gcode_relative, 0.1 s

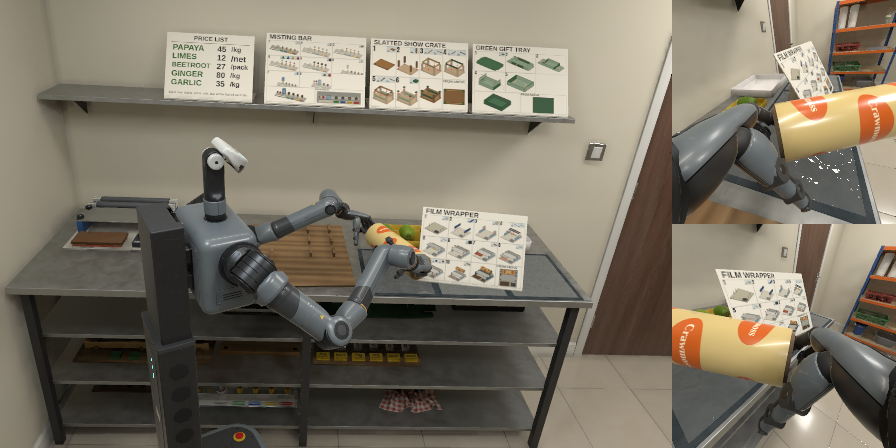R 724 -122 163, 16 50 -85, 99 -12 12, 66, tips 17 -13 122, 28 95 126, 6 44 75, -13 40 67. L 720 166 163, 14 -51 -85, -99 -11 -9, 73, tips 17 13 122, 29 -107 123, 6 -44 75, -13 -40 67. Base. Camera -381 -1393 1131, 47 77 -43, 87 -50 6

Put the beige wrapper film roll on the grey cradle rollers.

T1 G91 G1 X0.0 Y0.0 Z0.0 A0.0 B0.0 C0.0 S67.0
T1 M100 (index) 0.0 1.2 0.0
T2 G91 G1 X0.0 Y0.0 Z0.0 A0.0 B0.0 C0.0 S73.0
M100 (base) 0.0 0.0 -0.5
